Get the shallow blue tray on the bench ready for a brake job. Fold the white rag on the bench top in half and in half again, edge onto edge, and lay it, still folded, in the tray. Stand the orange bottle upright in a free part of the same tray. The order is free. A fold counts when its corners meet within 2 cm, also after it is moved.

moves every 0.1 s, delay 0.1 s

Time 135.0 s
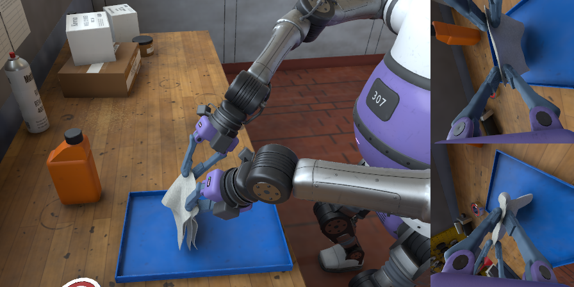C537 R481631392443579476579560510003e556570470 L485630369440571537579561509004e593578323

L500500499
hold
hold
hold
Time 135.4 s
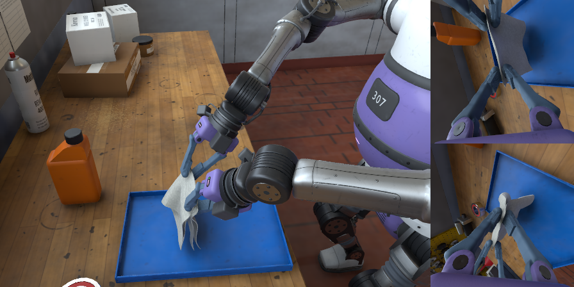C537 R481631392443578476579561510003e556570470 L485630369440571537579561509004e593578323

hold
hold
hold
hold
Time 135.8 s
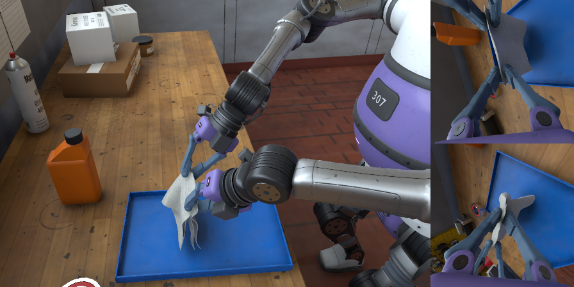C537 R481631392443578476579561510003e556570470 L485630369440571537579561509004e593578323

hold
hold
hold
hold
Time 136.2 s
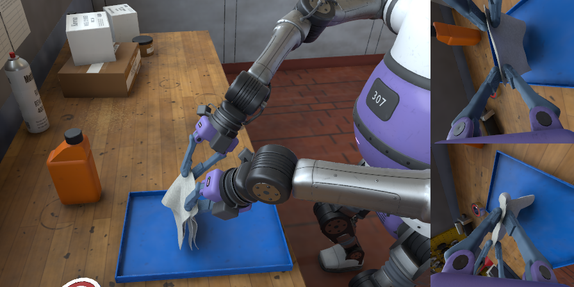C537 R481631392443578476579561510003e556570470 L485630369440571537579561509004e593578323

hold
hold
hold
hold
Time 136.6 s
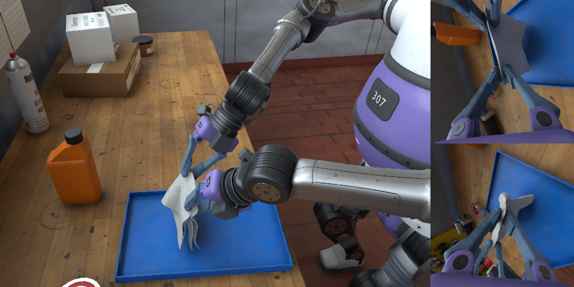C537 R481631392443578476579561510003e556570470 L485630369440571537579561509004e593578323

hold
hold
hold
hold
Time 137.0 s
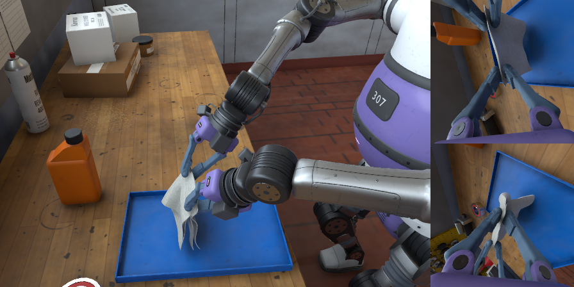C537 R481631392443578476579561510003e556570470 L485630369440571537579561509004e593578323

hold
hold
R503507502500500502500e496505506 L502507499e500501500
R506514502500500503500e493508510 L505514500500500501500
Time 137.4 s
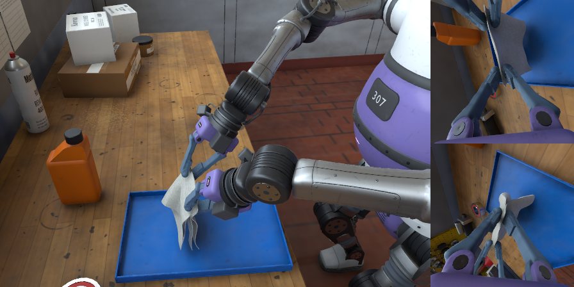C537 R481631392443578476579561510003e556570470 L485630369440571537579561509004e593578323

R509517503500500502500e493507511 L510517500500500502500e503506497
R514516503500500502500e493505512 L515516500500500502500e510504493
R517513504e492506512 L518513502
R520513504500500501500e491516516 L520512502499500501500
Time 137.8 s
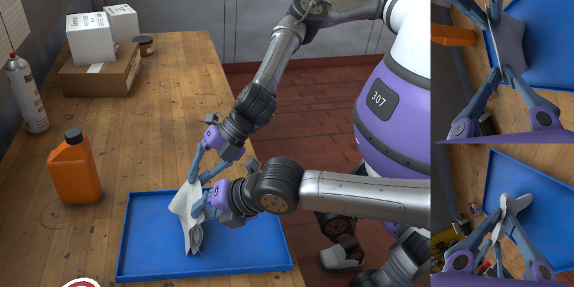C537 R486638392440576475576564510003e552574476 L490637369439570537577563509004e597580320

R520512504e492526518 L520510502
R519510504e495532517 L521510502500500500500
R516507504500501500500e498528513 L519509502
R514507503e500523509 L516508502
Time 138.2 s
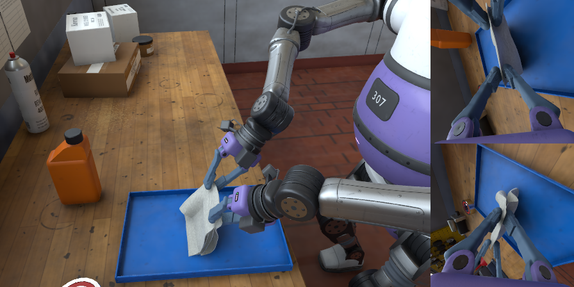C537 R494642393439575475576565510003e550583482 L498641370438569537576564509004e601580317

R508504502e501514505 L509504500
Re500504502
hold
hold
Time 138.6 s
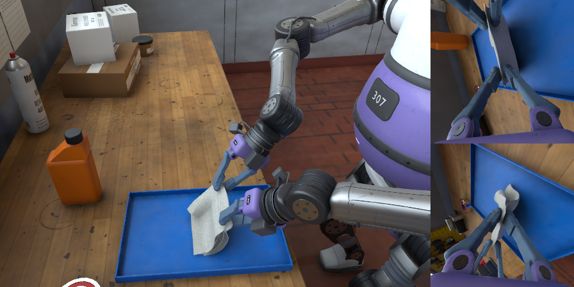C537 R498644394439575475576565510003e550589484 L502643371438569537577564509004e604580316

hold
hold
R508505502e501510503 L508504501
R516510503e503522507 L516509502500499500500
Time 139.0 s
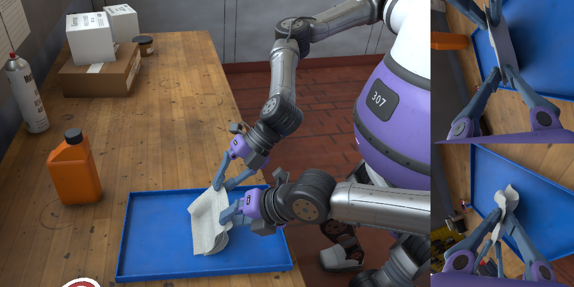C537 R498644394439575475576565510003e550589484 L502643371438569537576564509004e604580316

R520513504e505528508 L521512502
R521515504e507529508 L523515503
R522516504e509528506 L523516503
R521516503e510526505 L522516502
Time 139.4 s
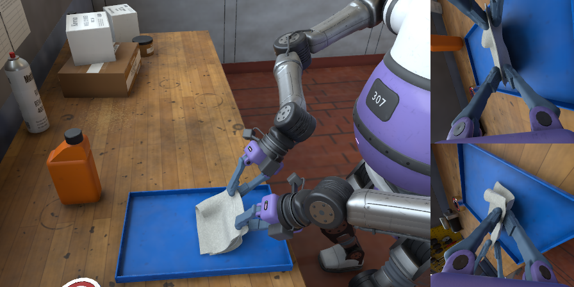C537 R509651396439575475576564510003e553603488 L512650373438569536576564510004e610582313

R521516503e511526505 L522517502
R521517504e512525504 L522517503
R517514503e511520503 L518514502
R512511502e508514502 L513511501
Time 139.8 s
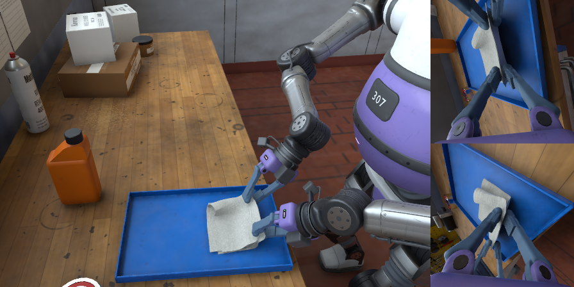C537 R517657397439575475576564510003e557612490 L521656374438569537576564510004e614585312

R506506501e504507501 L507507500
Re501502500
hold
hold
hold
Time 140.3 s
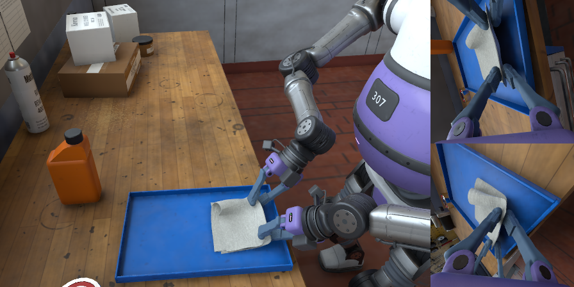C537 R519659397439575475576565509003e559616490 L523658374438569537576564510004e616586311

R496497500500500500522 L497497499500500500521
R493495499 L494494498
R495495500 L495495499
R499496500500500499500 L500497500
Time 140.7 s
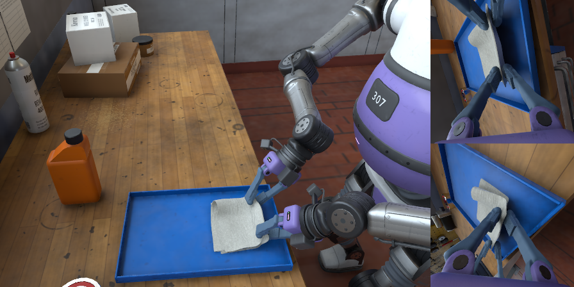C537 R518657397439575476576565509024e559615490 L521657373438569537576564510019e616585311

R506493500500500497500 L506493501
R513488501501500495500 L512488502
R520481503501499492500 L519480504500500499500
R523475503501500490500 L522474503500500496500
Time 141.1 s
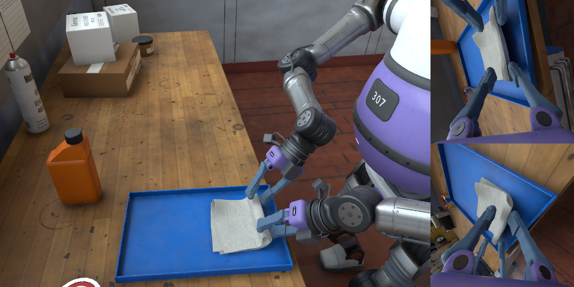C537 R522653397443579476579560510025e558614490 L525653374438569537577564510025e618584310

R518472503502500491500 L517472502501500491500
R511473501502500493500 L511475502502500487500
R506479500501500494500 L507480502502500488500
R504486500500500496500 L504486502502500491500
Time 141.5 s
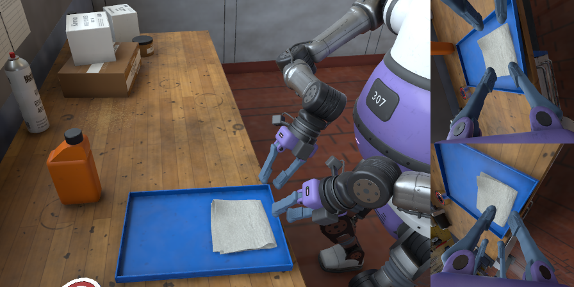C537 R528642398454586478586549511025e556610490 L532641375448577537585552511025e623578308

R502493500 L502493501501500495500
hold
hold
L494503499497500496489
